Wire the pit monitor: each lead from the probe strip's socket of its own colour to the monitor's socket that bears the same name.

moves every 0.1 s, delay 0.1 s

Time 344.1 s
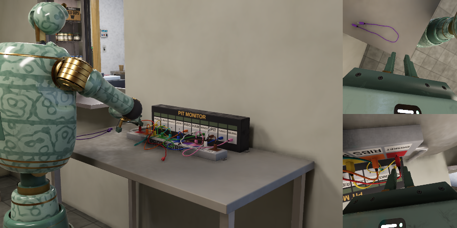C510 R463602757542550576413500549018e462563647 L362557755526595485448500414023e281522740

R500499499500500500491
hold
hold
R500500500
R500501500
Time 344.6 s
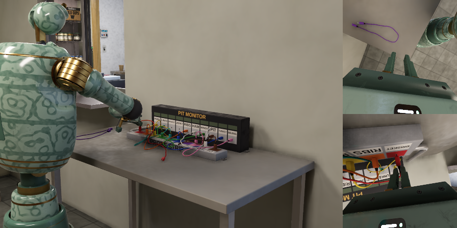C510 R463602757542550576413500549008e462563647 L362557755526595485448500414023e281522740

R500504500
R500509499499500500500
R500512499499500501500
R500516499
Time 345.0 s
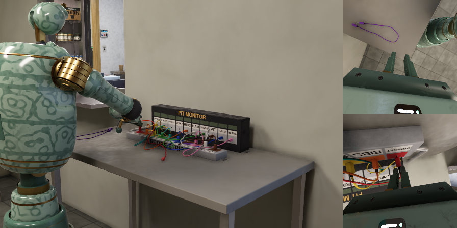C510 R463603757543549576413500549008e462563647 L362557755526595485448500414023e281522740

R500518499497500502500
R500516499
hold
hold
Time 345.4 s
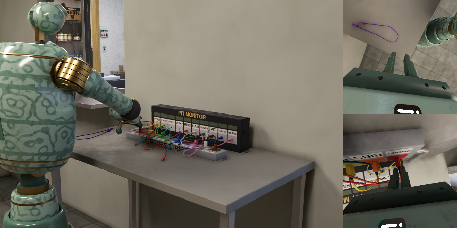C510 R463604757543549576413500549008e461564648 L361557755526595485448500414023e281522740

hold
R500512499497500502492
R500507499
R500504499
R500501499497500502517
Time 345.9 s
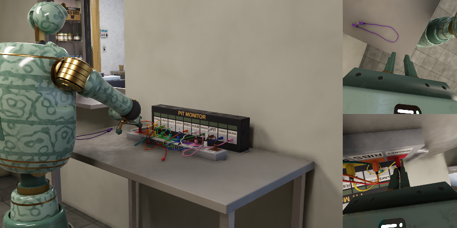C510 R463604757543549576413500549005e461564647 L362557755526595485448500414023e281522740

R500500499
R500500500
hold
R499499499
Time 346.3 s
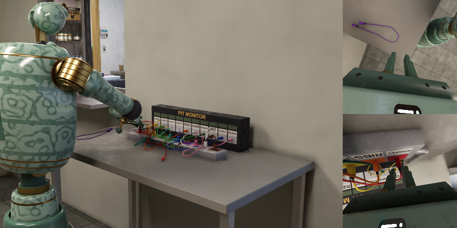C510 R463604757542551575413500549023e461564648 L362557755526595485448500414023e281522740

R497495495
R494491489500500501500
R490483480500501503500
R486476473500503506500
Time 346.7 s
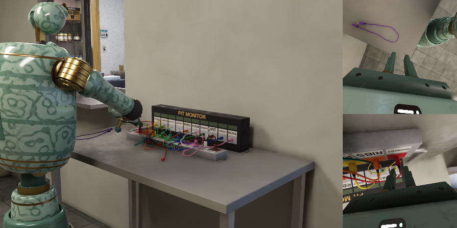C510 R461602755541552575413499549023e463564646 L362557755526595485448500414023e281522740

R485472471501506511500
R486472472501508515500e508504487
R491476472500508517500
R496480471500509517500 L501500499
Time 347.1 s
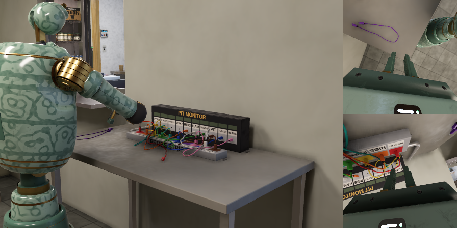C510 R455591743539557573418486555023e468566639 L362557755526595485448500414023e281522740

R503484469500510517500 L506501495500502500500
R508488468500510517500 L512503490500505501500
R512490466500510517500 L520505484500509501500
R513491465499511516500 L527507479500511501500
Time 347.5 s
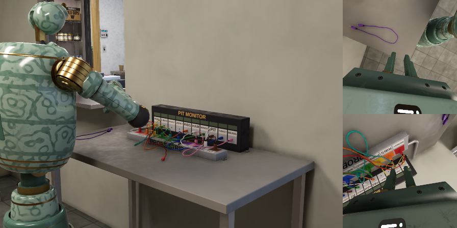C510 R456584730532565568432466565023e471569632 L364558753525596484446500416023e283523741

R514492465499511516500 L534508474499514501500
R514492465499511516500 L538509470498516501500
R515492465498512516500 L540510468498517501500
R515491465498512516500 L540510468498517501500
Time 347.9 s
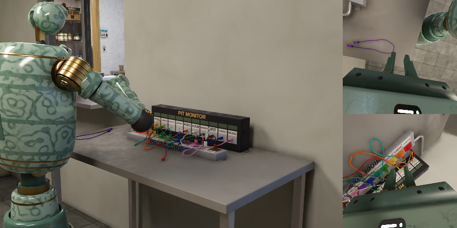C510 R461580716526573564452452574023e475571621 L378561743519596478430498429023e297528750

R514491464498512515500 L540510469498517500500
R513492464497512515500 L540510469498516500500
R513492465497513515500e513491475 L540510468497516500500
R514491465497513515500e513488474 L540510468496516499500
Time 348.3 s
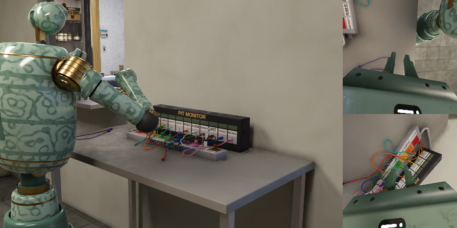C510 R467576701520579558477446581023e481568611 L395566729511595472414495449023e320533756

R514491464496513515500e514484471 L540510468496517498500
R514490464496513515500e514481469 L540510469496517498500
R514490464496514514500e512480468 L540510469496516498500
R514491464496514514500 L540510469496515498500
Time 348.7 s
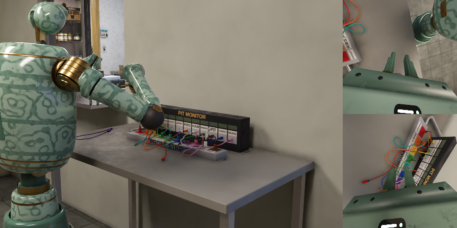C510 R473572686512585551504448585023e486562598 L412570716504593465404493472023e343539755

R514491464495514513500 L540509469496516498500
R514491464495514513500 L540509469495516497500
R514490465495514513500 L540510469495515497500
R513490465495514513500 L539510470495515497500
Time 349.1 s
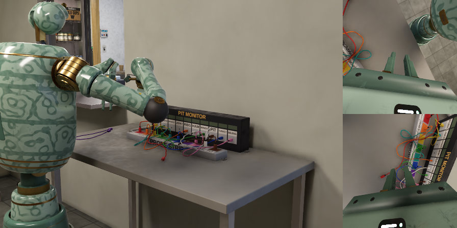C510 R479568670505589545531456584023e490553583 L429574702496591458400494496023e365544747

R513490465494514512500 L535508473495513497500
R513491464494514512500e496478468 L529507477495511497500
R513490465494514512500 L522506484496508497500
R513490465493514511500 L516504489497505497500
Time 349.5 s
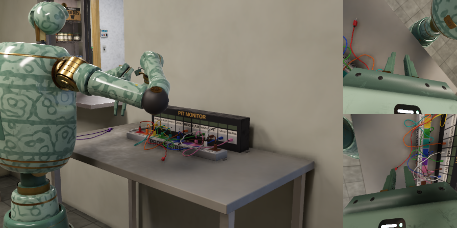C510 R484564655497593537555470578023e489543568 L444578690490588453402498517023e382546735

R513490465493514510500 L508501495499503498500
R512491466493514510500 L502500499
R511491469494513509500
R510492474494511507500
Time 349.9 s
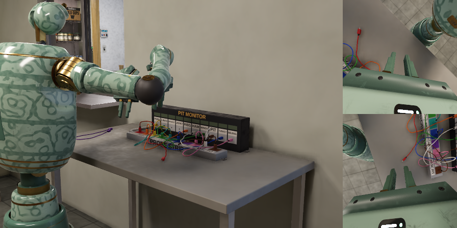C510 R490560640489595530574487566023e485532556 L449579687489587452403500523023e386547731

R507495480495508506500
R505496485496506504500
R503498492
R501499497
